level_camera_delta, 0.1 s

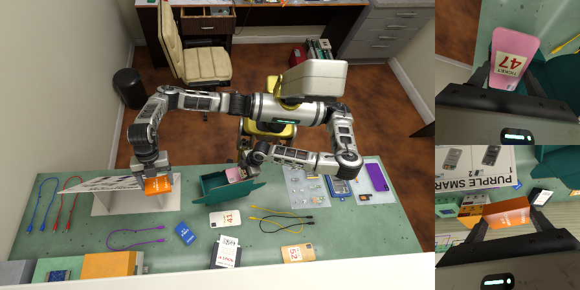R -187 706 217, 7 91 -40, 98 2 21, 83. L 143 933 345, -23 97 -6, 26 0 -96, 71. Base. Camera 1056, 2 89 46, 100 -3 0

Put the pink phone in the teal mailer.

R500500500500500500497 L453506480500500501496 B500500500
